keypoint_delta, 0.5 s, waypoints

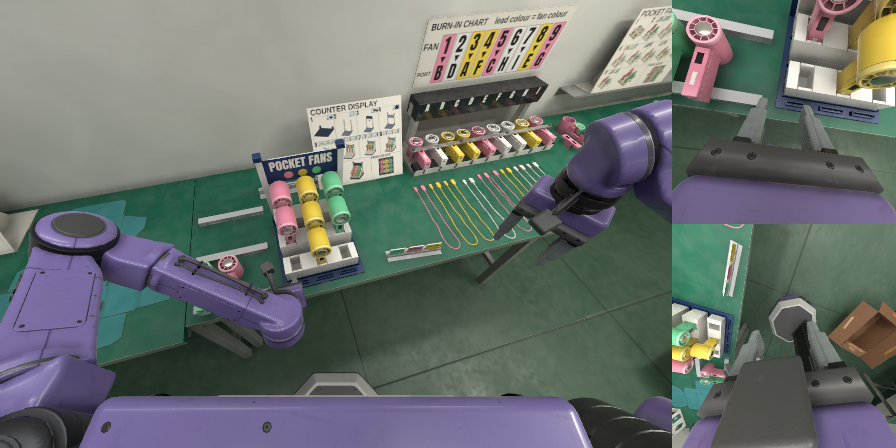R 330 389 235, 0 100 0, 71 0 -71, 64. L -136 646 260, -17 76 63, 97 1 26, 46. Base. Head 0 54. Camera 761, 0 81 58, 100 0 0

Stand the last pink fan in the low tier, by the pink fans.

R500500499500500501500500501 L340465595541556351541557351 B499500500
